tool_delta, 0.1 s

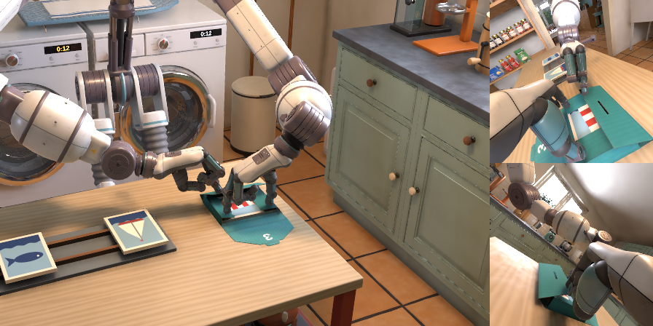R -37 881 1507, 67 74 -1, 74 -66 16, 0, tips 29 54 100, 26 60 154, 8 54 93. L 43 898 1472, -5 99 12, 92 0 40, 62, tips 22 -2 153, 21 -114 155, 9 -54 92. Base. Camera 937, 2 47 88, 100 -4 0

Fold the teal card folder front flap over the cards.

R499494508502500500500t501502499i501494498m500500500 L496501502500500500501t500500500i500500500m500500500 B500500500
